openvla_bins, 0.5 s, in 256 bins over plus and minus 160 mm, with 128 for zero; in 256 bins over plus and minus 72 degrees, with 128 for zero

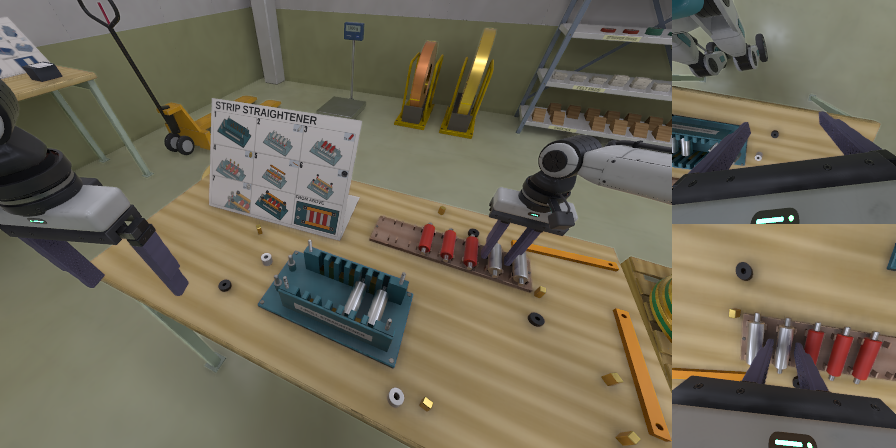R 375 73 599, 0 70 71, -92 -29 28, 39. L -304 86 388, 0 70 71, -100 -7 7, 128. Base. Camera 517, 0 -70 -72

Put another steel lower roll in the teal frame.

128 132 132 128 128 128 0 128 128 128 128 128 128 255 128 128 128
